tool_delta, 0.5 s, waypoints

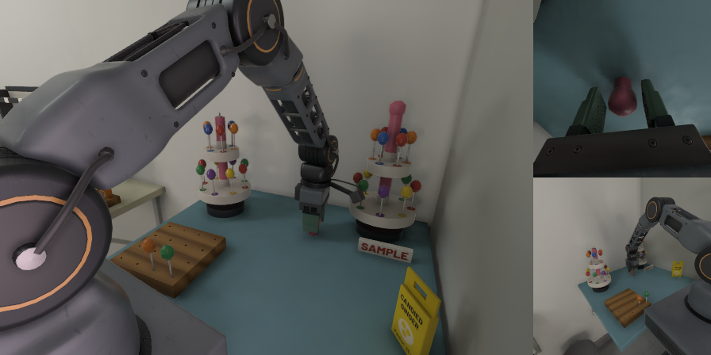R 116 351 603, 0 100 0, -39 0 -92, 48. Base. Camera 385, 0 36 93, 100 1 0

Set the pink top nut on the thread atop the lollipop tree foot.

R500500500500500500474 B500500500
